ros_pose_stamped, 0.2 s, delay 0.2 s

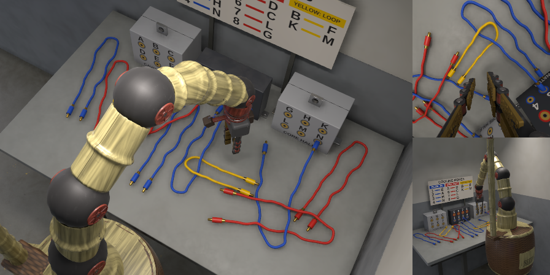R 569 -120 147, 3 -1 -100, 69 73 1, 26. Base. Camera -112 -385 1450, 44 23 -87, 50 -86 2
pose: {position: {x: 0.5689, y: -0.1199, z: 0.1467}, orientation: {x: 0.369, y: 0.929, z: -0.002, w: 0.015}}
gripper: {position: 0.0261}
base: {forward: 0.0000, left: 0.0000, turn_left: 0.000}

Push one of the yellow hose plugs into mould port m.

pose: {position: {x: 0.5483, y: -0.1932, z: 0.1019}, orientation: {x: 0.625, y: 0.781, z: -0.001, w: -0.003}}
base: {forward: 0.0001, left: 0.0000, turn_left: 0.000}
